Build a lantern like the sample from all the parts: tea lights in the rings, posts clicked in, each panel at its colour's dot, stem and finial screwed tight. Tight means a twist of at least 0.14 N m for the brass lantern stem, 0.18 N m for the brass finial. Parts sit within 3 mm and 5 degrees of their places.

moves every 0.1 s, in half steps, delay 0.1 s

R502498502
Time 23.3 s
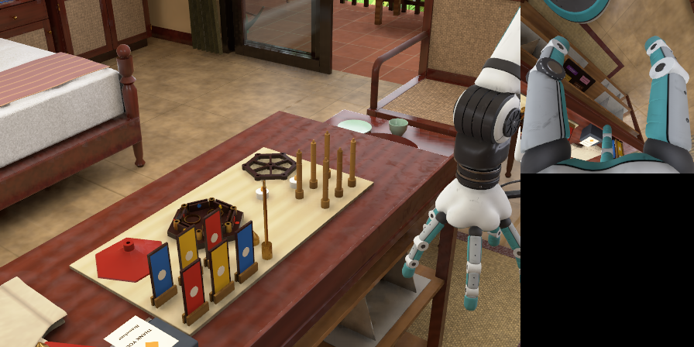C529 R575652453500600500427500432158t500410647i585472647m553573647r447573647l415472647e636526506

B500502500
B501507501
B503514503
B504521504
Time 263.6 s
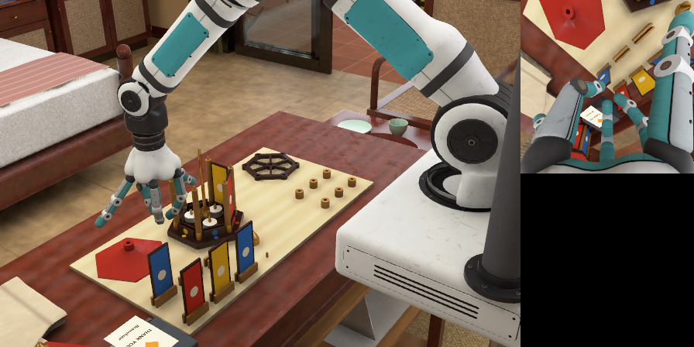C529 R445667519500600500570500429022t500481647i609465633m511515647r489515647l389464631e512540492

R489510482500488502500
R493506493498494502500
R498504500498498500500
hold
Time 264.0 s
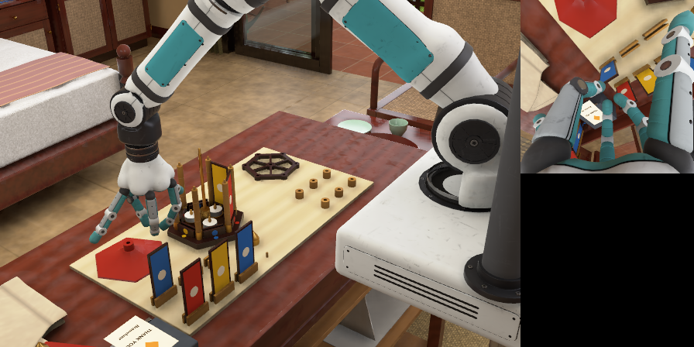C529 R443668513500600500578500437022t500481647i609465633m511515647r489515647l389464631e511540490

hold
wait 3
R498514500
R500528498500498500500
R500542500
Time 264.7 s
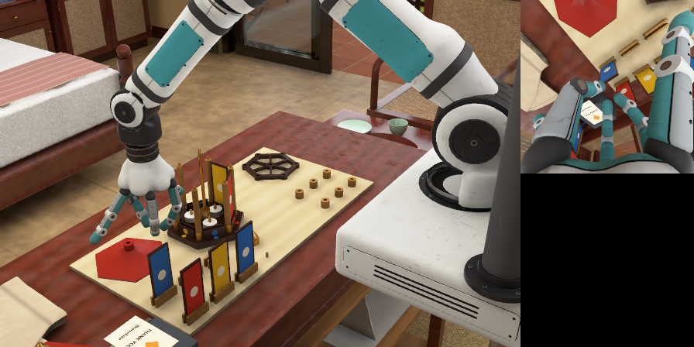C529 R443670513500600500578500437022t500481647i609465633m511515647r489515647l389464631e510542490

R500550502
R500554502
R497552504
R497542504
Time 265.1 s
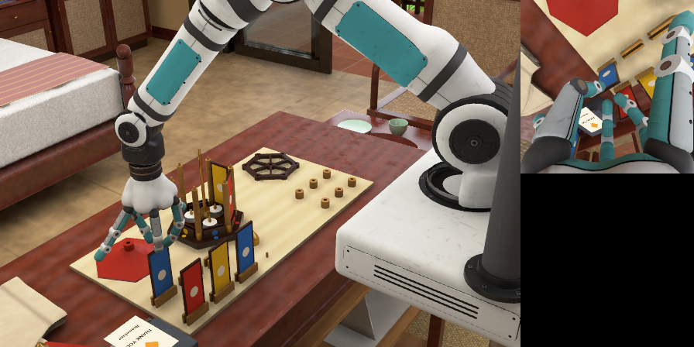C529 R444681513500600500578500438022t500481647i609465633m511515647r489515647l389464631e506547491

R497530504
hold
R500506502
Rt500503500i504498496m499498500r501498500
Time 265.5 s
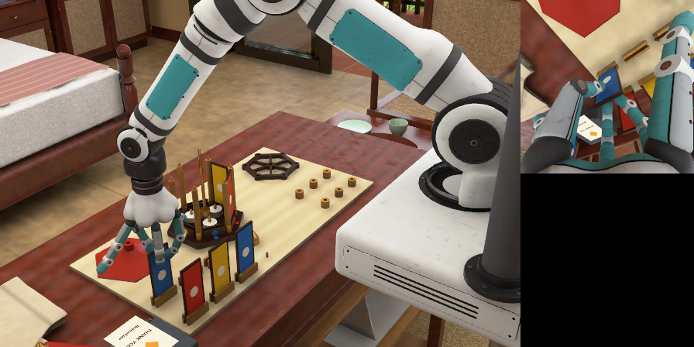C529 R444685513500600500578500438022t500481647i609465633m511515647r489515647l389464631e504549492

R498504502t500506500m497496500r503495500
Rt500506500
Rt500507499m496496499r504495499
Rt500507499m496495499r504495499
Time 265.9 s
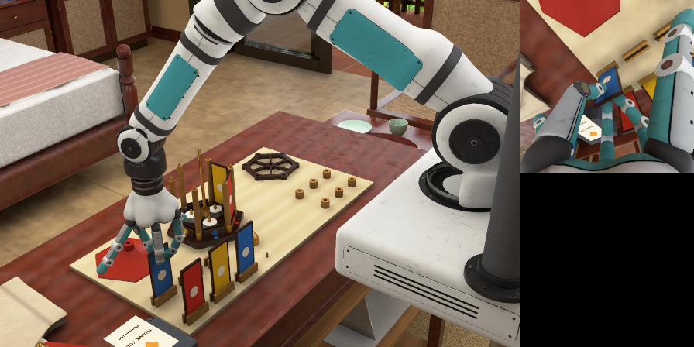C529 R444685513500600500578500438012t500487647i610464632m509512647r491512647l389464631e504549492

Rt500506500m497496500r504495500
Rm497496500
Rt500502498m499498499r502498498l499500499
Rt500503497i501500499r502498497l501500500
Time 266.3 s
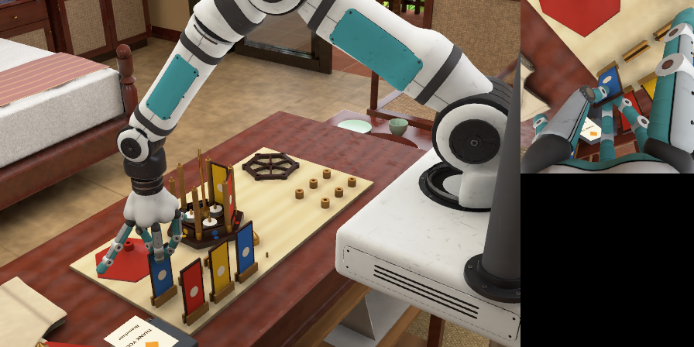C529 R444685513500600500578500438005t500491648i610464632m507510648r493509648l389464631e504549492

Ri500501500l501500501
Rl501500500
Ri500500499l499500499
hold
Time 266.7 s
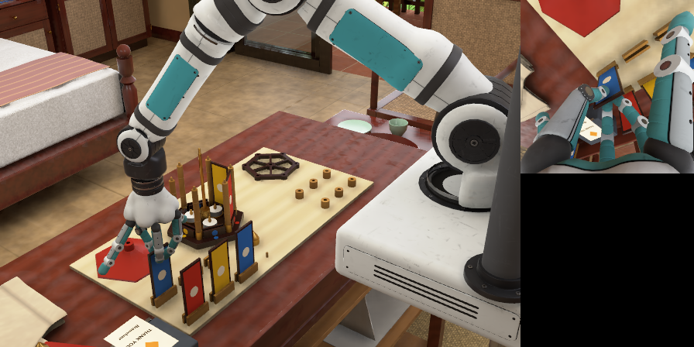C529 R444685513500600500578500438005t500491647i608466634m507510647r493509647l391465633e504549492

R497500504i502499498r501498499l503501502
R497492504
R497480504
R500472502
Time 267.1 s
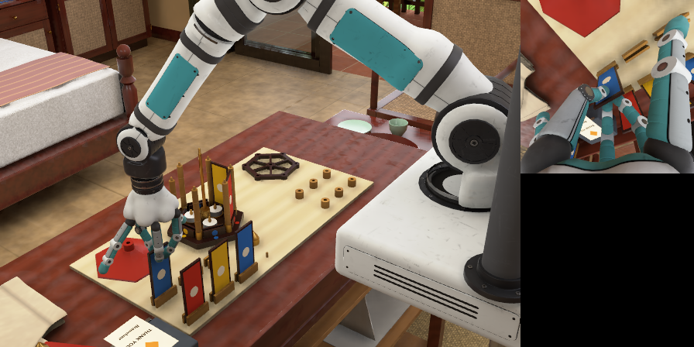C529 R444684513500600500578500438005t500491647i605466636m507510647r493509647l394466635e505548491

R499466504
R499452508
R497438516500502500500
R501424529500506500500
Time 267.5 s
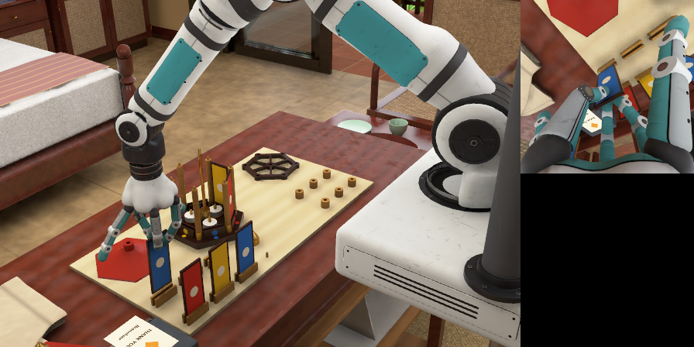C529 R444676513500600500578500438005t500491647i605466636m507510647r493509647l395466635e508544491

R502416543498508498500t500502499m498499499
R504416556498510498500
R504422566500510500500
R507426572500512500500
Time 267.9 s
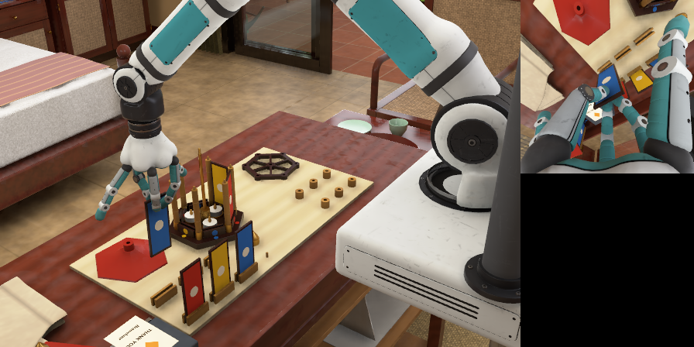C529 R445655523500600500574500433005t500491647i605466636m507510647r493509647l395466635e518535492

R506432578500514498500
R507440585500514498500
R508444589500516500500
R508450591500516500500
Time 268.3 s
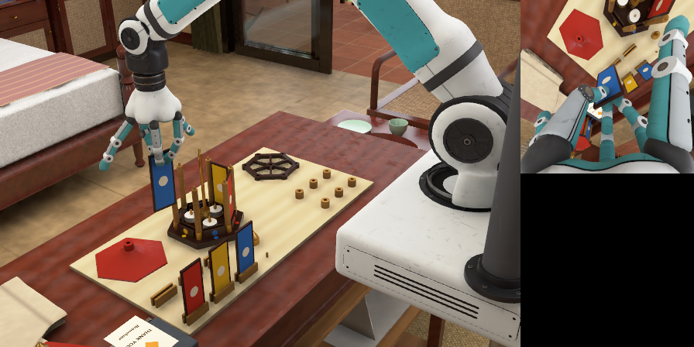C529 R447642538500600500568500427006t500491647i605466636m507510647r493509647l395466635e521534496

R507456595500516498500
R508464599500518498500
R510470601500518500500
R509482603500518500500
